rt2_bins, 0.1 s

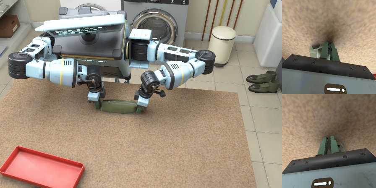R 344 60 13, -1 0 -100, -100 4 1, 12. L 348 271 14, -1 -24 -97, 100 -3 0, 9. Base. Camera 1219 374 995, -71 -8 -70, -11 99 1

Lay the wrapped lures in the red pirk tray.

0 128 128 128 128 128 128 241 128 128 128 128 128 128 243 128 128 128
